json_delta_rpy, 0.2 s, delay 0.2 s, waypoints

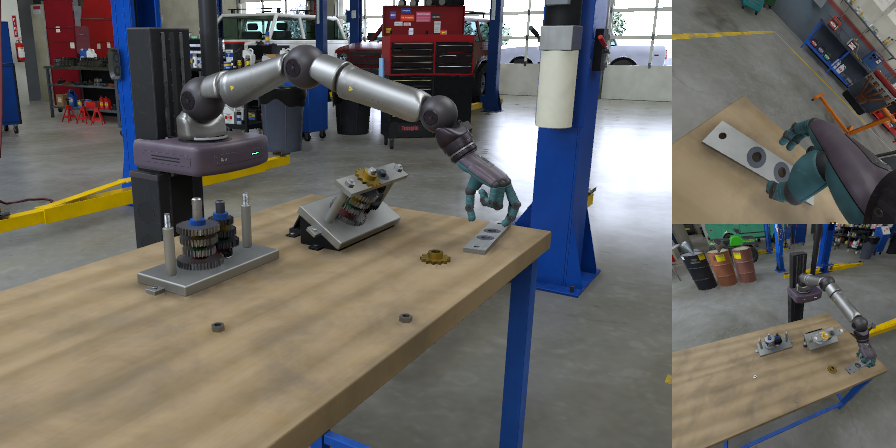R 851 25 908, 0 -1 -100, 99 12 0, 56, tips 15 11 124, 23 83 126, 6 82 125, -10 40 66, -21 39 59. Base. Camera 1330 -1232 1256, -55 79 -27, 82 57 0

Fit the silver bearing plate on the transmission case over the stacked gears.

{"arm": {"position": {"x": 3.0, "y": 1.4, "z": -3.8}, "rotation": {"roll": -0.2, "pitch": -0.2, "yaw": 0.5}, "thumb": {"thumb_x": 0.1, "thumb_y": -0.1, "thumb_z": 0.0}, "index": {"index_x": 0.0, "index_y": 0.2, "index_z": -0.1}, "middle": {"middle_x": 0.0, "middle_y": -0.5, "middle_z": -0.5}, "ring": {"ring_x": -0.4, "ring_y": 0.1, "ring_z": 0.2}, "little": {"little_x": 0.3, "little_y": -0.1, "little_z": -0.1}}}
